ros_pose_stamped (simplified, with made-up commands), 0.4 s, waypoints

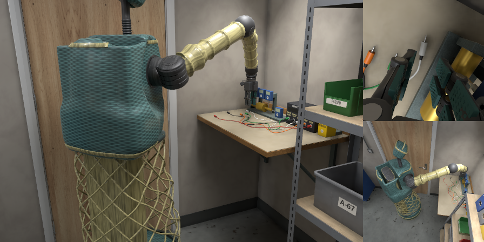R 901 -412 72, 2 -1 -100, 81 -59 2, 34. Base. Camera -1252 -854 564, 88 39 -28, 40 -91 -2
pose: {position: {x: 0.9011, y: -0.4119, z: 0.0717}, orientation: {x: 0.891, y: 0.454, z: 0.004, w: 0.008}}
gripper: {position: 0.0336}
base: {forward: 0.0000, left: 0.0000, turn_left: 0.000}

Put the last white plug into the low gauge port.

pose: {position: {x: 0.8959, y: -0.4082, z: 0.0450}, orientation: {x: 0.901, y: 0.434, z: -0.006, w: -0.007}}
base: {forward: -0.0002, left: 0.0000, turn_left: -0.001}
